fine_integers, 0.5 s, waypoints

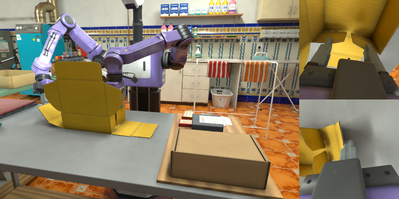R 523 -327 877, 39 30 -87, -2 -94 -34, 0. L 518 35 891, 0 0 -100, -100 1 0, 74. Base. Camera 1299 374 1166, -94 -22 -27, -23 97 0
52275,-32718,87678,-27534,1281,-5457,0,51786,3458,89099,-22118,22296,-33,7449,0,0,0

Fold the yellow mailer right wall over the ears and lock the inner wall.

52567,-25582,91359,-25793,1711,-5099,4462,51605,2104,87857,-22174,22225,-10,7584,9,0,-1
